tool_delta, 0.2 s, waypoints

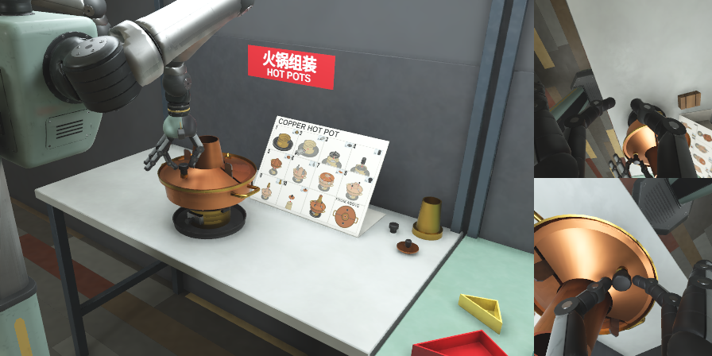R -236 523 1285, 0 100 0, -96 0 -28, 29, tips 0 -25 144, 23 99 133, 0 21 146, -23 98 134. L -499 424 1515, 1 100 0, 81 -1 58, 21, tips 0 20 145, 23 -102 129, 0 -19 146, -23 -103 129. Base. Camera 748, 0 40 92, 100 -1 0

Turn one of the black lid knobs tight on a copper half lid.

R499500500500500507497t500503500i500504496m500499500r500505496 L500500500501500500501t500500500i500500500m500500499r500500500 B500500500
